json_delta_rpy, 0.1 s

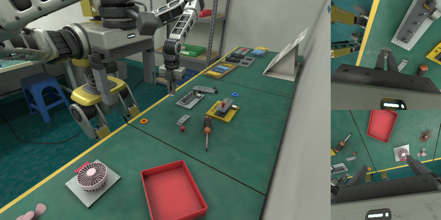R 453 -273 314, 0 0 -100, -7 -100 0, 110. L 315 122 84, 0 0 -100, 98 18 0, 9. Base. Camera 709 -515 485, -46 68 -56, 83 55 -1

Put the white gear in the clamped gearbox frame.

{"left": {"position": {"x": 9.0, "y": 20.9, "z": 0.5}, "rotation": {"roll": 0.1, "pitch": -0.1, "yaw": -2.4}, "grip": 0.00}}
